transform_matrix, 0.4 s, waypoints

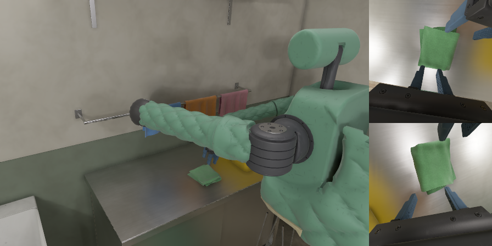R 739 -184 101, 0 30 -95, 19 94 30, 70. L 644 -106 134, 17 12 -98, -23 -96 -16, 30. Base. Camera -270 881 948, 70 -59 -40, -64 -77 3
right matrix: -0.982 0.189 -0.004 0.739 0.180 0.936 0.303 -0.184 0.061 0.297 -0.953 0.101; gripper: 0.070
left matrix: 0.957 -0.232 0.175 0.644 -0.255 -0.959 0.124 -0.106 0.139 -0.163 -0.977 0.134; gripper: 0.030
base: 0.000 0.000 0.000

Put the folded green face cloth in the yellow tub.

right matrix: -0.981 0.193 -0.019 0.740 0.186 0.964 0.190 -0.165 0.055 0.183 -0.982 0.104; gripper: 0.080
left matrix: 0.931 -0.295 0.216 0.663 -0.278 -0.955 -0.106 -0.015 0.238 0.039 -0.971 0.167
base: 0.000 0.000 0.001
